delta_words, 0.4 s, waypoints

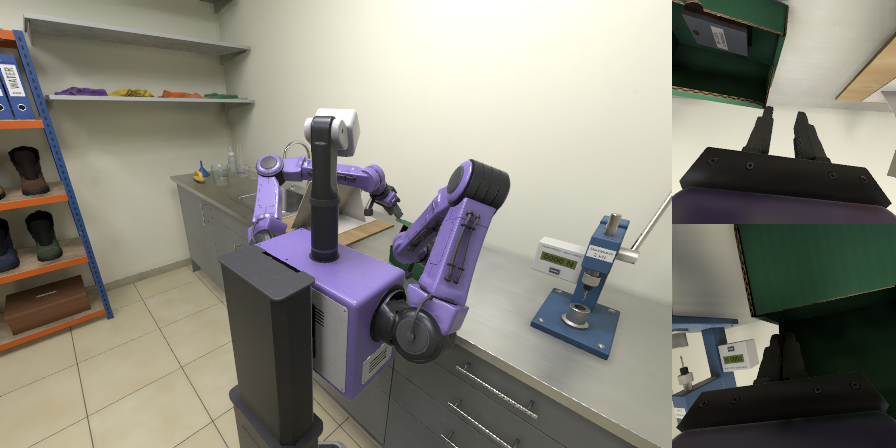R 378 474 874, 80 42 44, -47 -2 88, 7. L 230 381 1064, 54 73 42, -58 -5 81, 31. Base. Camera 579, 1 37 93, 100 -2 0

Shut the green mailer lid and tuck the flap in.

R right 1 away 1 tipaway 0 close 1 L right 66 up 4 near 74 tipnear 21 cw 3 tipleft 29 open 3 B500500501
